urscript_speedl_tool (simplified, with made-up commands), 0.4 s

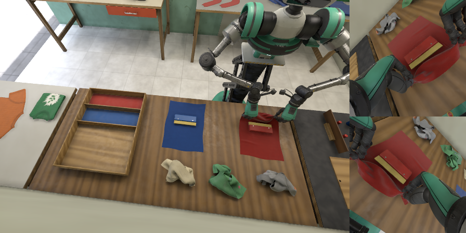R 497 899 506, 9 96 28, 4 28 -96, 0, tips 15 40 125, 24 51 126, 5 50 125, -13 47 121, -27 49 110. L 673 900 481, -3 97 22, 26 -21 94, 0, tips 16 -32 123, 21 -44 124, 7 -43 123, -13 -47 122, -28 -49 109. Base. Camera 962, 1 88 48, 100 -1 0

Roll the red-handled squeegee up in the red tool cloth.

right: speedl(in_tool([0.000, 0.000, 0.000, 0.00, 0.00, 0.00]), a=5)
right: rq_move(255)
right: set_thumb([0.000, 0.000, 0.000])
right: set_index([0.000, 0.000, 0.000])
right: set_middle([0.000, 0.000, 0.000])
right: set_ring([0.000, 0.000, 0.000])
right: set_little([0.000, 0.000, 0.000])
left: speedl(in_tool([0.000, -0.009, -0.008, -0.12, 0.01, 0.01]), a=5)
left: rq_move(255)
left: set_thumb([0.000, 0.000, 0.000])
left: set_index([0.000, 0.000, 0.000])
left: set_middle([0.000, 0.000, 0.000])
left: set_ring([0.000, 0.000, 0.000])
left: set_little([0.000, 0.000, 0.000])
set_base([0.000, 0.000, 0.000])
